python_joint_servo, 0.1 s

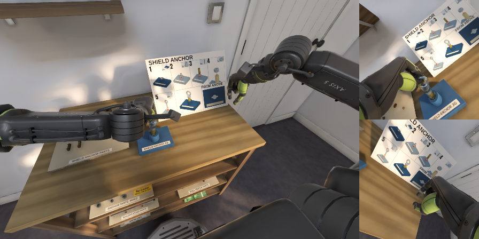R joints 135 85 -116 121 -100 74 -142, 425 -364 191, 1 0 -100, 100 0 1, 9, tips 15 30 124, 15 63 125, 7 44 74, -10 40 66, -21 39 60. L joints 99 19 -97 119 36 -81 98, 475 -50 149, 34 -14 -93, -91 19 -37, 0, tips 15 -41 124, 24 -50 125, 6 -49 125, -10 -43 56, -22 -42 51. Torso joints 367. Base. Camera 99 -29 498, 66 -23 -71, -33 -94 0
right.servo_j([2.353, 1.479, -2.025, 2.120, -1.740, 1.287, -2.480])
right.gripper.move(0.009)
right.move_thumb(0.015, 0.030, 0.124)
right.move_index(0.015, 0.063, 0.125)
right.move_middle(0.007, 0.044, 0.074)
right.move_ring(-0.010, 0.040, 0.066)
right.move_little(-0.021, 0.039, 0.060)
left.servo_j([1.726, 0.332, -1.696, 2.084, 0.627, -1.413, 1.714])
left.gripper.move(0.000)
left.move_thumb(0.015, -0.041, 0.124)
left.move_index(0.024, -0.050, 0.125)
left.move_middle(0.006, -0.049, 0.125)
left.move_ring(-0.010, -0.043, 0.056)
left.move_little(-0.022, -0.042, 0.051)
torso.move(0.367)
base.move(0.000, 0.000, 0.000)

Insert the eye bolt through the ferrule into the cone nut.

right.move_index(0.015, 0.063, 0.126)
left.servo_j([1.724, 0.330, -1.691, 2.119, 0.624, -1.444, 1.732])
left.move_thumb(0.017, -0.050, 0.121)
left.move_index(0.022, -0.044, 0.123)
left.move_middle(0.005, -0.047, 0.123)
left.move_ring(-0.010, -0.043, 0.055)
left.move_little(-0.021, -0.041, 0.051)
